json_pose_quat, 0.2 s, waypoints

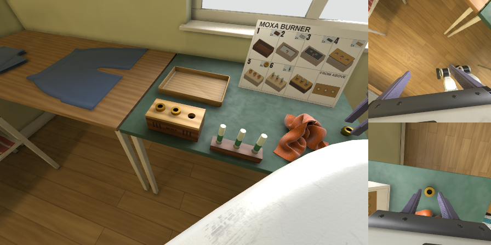R 163 -766 847, 1 0 -100, -66 75 0, 54. L 399 300 1013, 0 0 -100, 0 -100 0, 128. Base. Head -30 48. Camera 138 -39 1292, 58 -34 -74, -50 -87 0
{"right": {"position": [0.163, -0.766, 0.847], "rotation": [0.003, -0.353, 0.936, -0.001], "gripper": 0.054}, "left": {"position": [0.399, 0.300, 1.013], "rotation": [0.000, 1.000, 0.001, 0.000], "gripper": 0.128}, "base": [0.000, 0.000, 0.000], "head": [-0.524, 0.837]}

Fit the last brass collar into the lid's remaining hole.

{"right": {"position": [0.163, -0.766, 0.837]}}
